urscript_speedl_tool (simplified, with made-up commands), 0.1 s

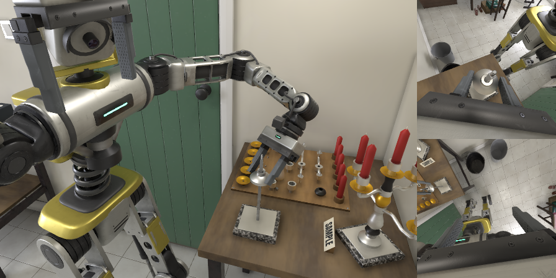R -143 116 349, 0 100 0, -46 0 -89, 110. L 122 472 631, -55 74 -37, -56 0 83, 55. Base. Camera 648, -2 50 87, 100 3 0

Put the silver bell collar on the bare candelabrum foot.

right: speedl(in_tool([0.000, 0.000, 0.000, 0.00, 0.00, 0.00]), a=5)
right: rq_move(0)
left: speedl(in_tool([-0.113, 0.000, 0.130, 0.00, 0.00, 0.00]), a=5)
left: rq_move(140)
set_base([0.000, 0.000, 0.00])
